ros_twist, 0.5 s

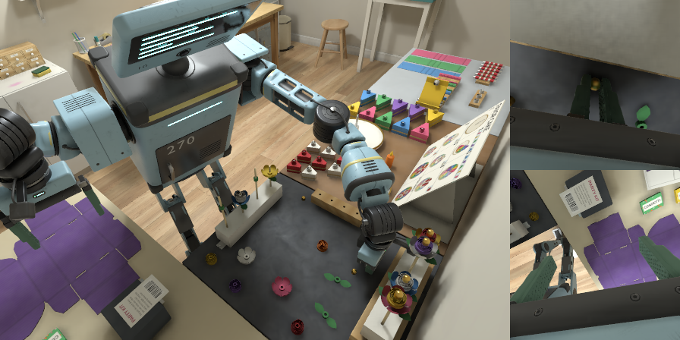R 321 -381 364, 0 0 -100, 0 -100 0, 110. L 667 193 16, 6 2 -100, 20 -98 -1, 12. Base. Camera 846 -286 819, -61 41 -68, 61 79 -7

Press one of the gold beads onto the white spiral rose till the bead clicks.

right_twist: {linear: {x: 0.000, y: 0.000, z: 0.000}, angular: {x: 0.00, y: 0.00, z: 0.00}}
right_gripper: {position: 0.110}
left_twist: {linear: {x: -0.084, y: -0.069, z: 0.139}, angular: {x: 0.00, y: 0.00, z: -0.05}}
left_gripper: {position: 0.000}
cmd_vel: {linear: {x: 0.000, y: 0.000}, angular: {z: 0.000}}
